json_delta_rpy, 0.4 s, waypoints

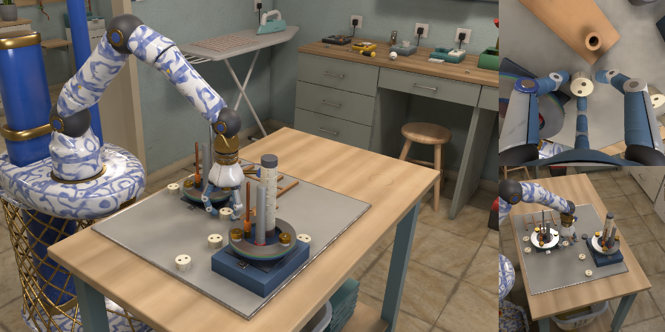R 530 123 860, -1 0 -100, 19 -98 0, 46, tips 0 -30 147, 27 16 147, -27 16 146. Base. Camera 1227 -717 1538, -53 72 -45, 80 60 1

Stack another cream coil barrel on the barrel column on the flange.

{"arm": {"position": {"x": -0.1, "y": 0.0, "z": 0.1}, "grip": 0.21, "thumb": {"thumb_x": 0.0, "thumb_y": 9.3, "thumb_z": 0.0}, "index": {"index_x": -7.0, "index_y": -4.3, "index_z": 0.0}, "middle": {"middle_x": 6.0, "middle_y": -3.1, "middle_z": 0.1}}}
